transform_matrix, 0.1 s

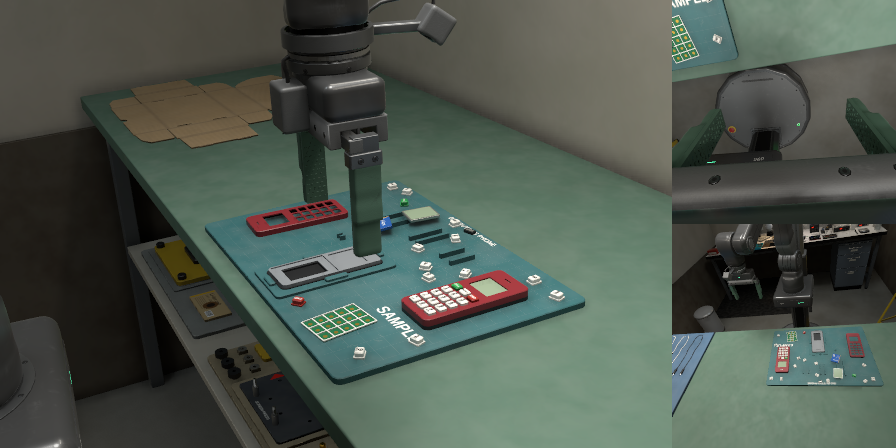R 410 -157 229, 0 0 -100, 0 -100 0, 110. Base. Camera 197 -777 507, 29 87 -40, 94 -35 -6
matrix: 1.000 0.000 -0.001 0.410 0.000 -1.000 0.001 -0.157 -0.001 -0.001 -1.000 0.229; gripper: 0.110
base: 0.000 0.000 0.000

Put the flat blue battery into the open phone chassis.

matrix: 1.000 0.013 -0.001 0.412 0.013 -1.000 0.001 -0.153 -0.001 -0.001 -1.000 0.228
